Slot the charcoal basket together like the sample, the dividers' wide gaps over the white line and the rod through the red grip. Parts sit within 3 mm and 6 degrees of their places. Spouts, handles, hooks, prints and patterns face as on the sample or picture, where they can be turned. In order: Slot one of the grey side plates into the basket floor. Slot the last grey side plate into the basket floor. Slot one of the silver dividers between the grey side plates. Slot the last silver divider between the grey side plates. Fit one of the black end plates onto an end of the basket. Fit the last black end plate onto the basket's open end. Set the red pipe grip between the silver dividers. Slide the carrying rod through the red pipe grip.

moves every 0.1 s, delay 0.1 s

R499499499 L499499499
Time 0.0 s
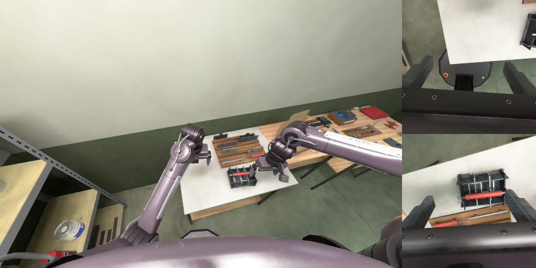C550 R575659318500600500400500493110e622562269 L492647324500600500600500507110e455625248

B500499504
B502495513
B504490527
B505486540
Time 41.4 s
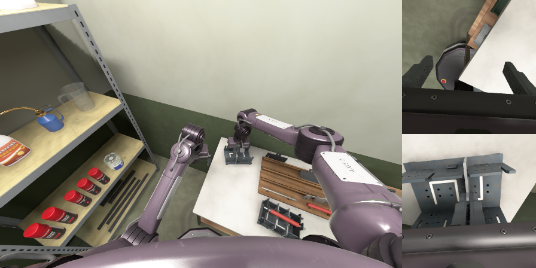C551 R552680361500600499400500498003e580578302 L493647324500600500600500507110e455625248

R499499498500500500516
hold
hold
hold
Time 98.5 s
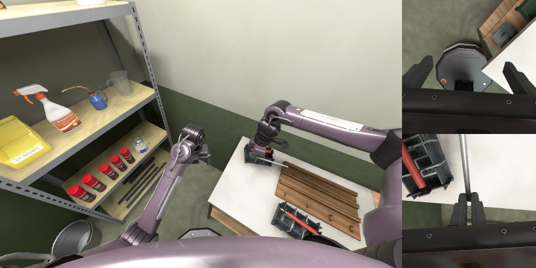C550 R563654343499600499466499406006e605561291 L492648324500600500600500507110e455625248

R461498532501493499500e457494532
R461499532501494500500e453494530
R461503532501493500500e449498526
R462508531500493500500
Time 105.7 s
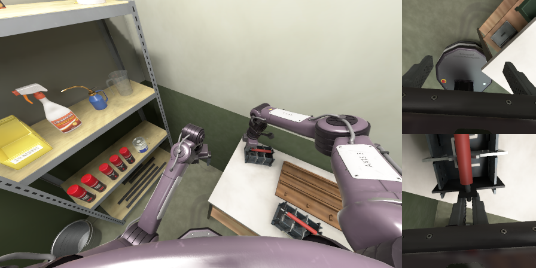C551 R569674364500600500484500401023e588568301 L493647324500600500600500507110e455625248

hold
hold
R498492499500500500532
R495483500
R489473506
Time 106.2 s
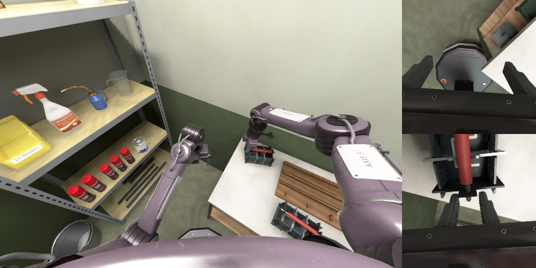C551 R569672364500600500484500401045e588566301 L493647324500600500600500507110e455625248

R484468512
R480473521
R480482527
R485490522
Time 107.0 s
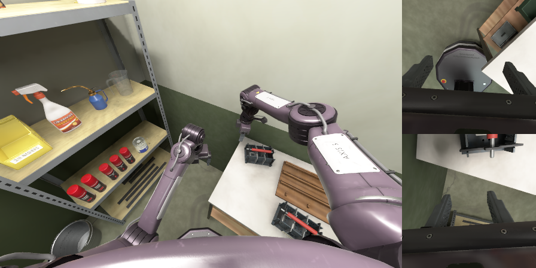C551 R559659377500600500484500401055e570564308 L493647324500600500600500507110e455625248

hold
hold
hold
R499498497
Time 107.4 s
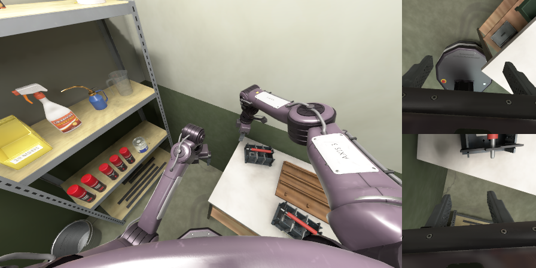C551 R559659377500600500484500401055e570564308 L493647324500600500600500507110e455625248

R499498496
hold
hold
hold
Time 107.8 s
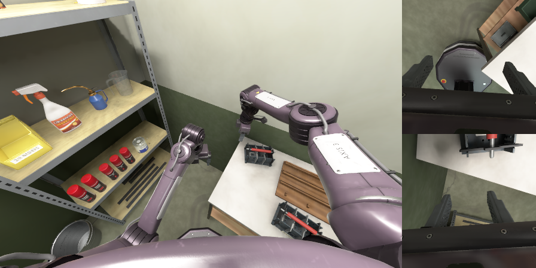C551 R559659377500600500484500401055e571563308 L493647324500600500600500507110e455625248

hold
hold
hold
hold
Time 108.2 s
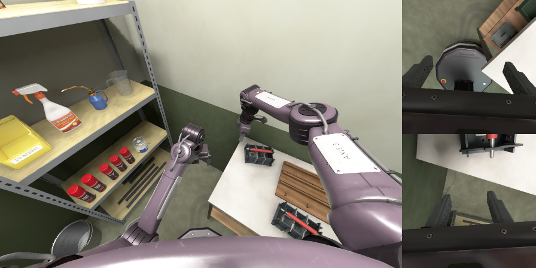C551 R559659377500600500484500401055e571563308 L493647324500600500600500507110e455625248

hold
hold
hold
hold
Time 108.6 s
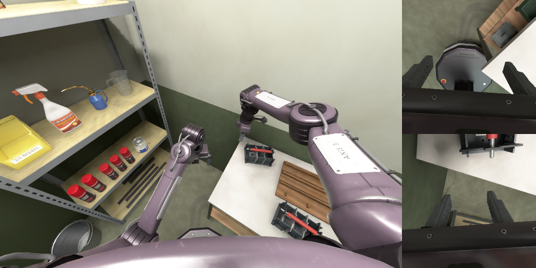C551 R559659377500600500484500401055e571563308 L493647324500600500600500507110e455625248

done
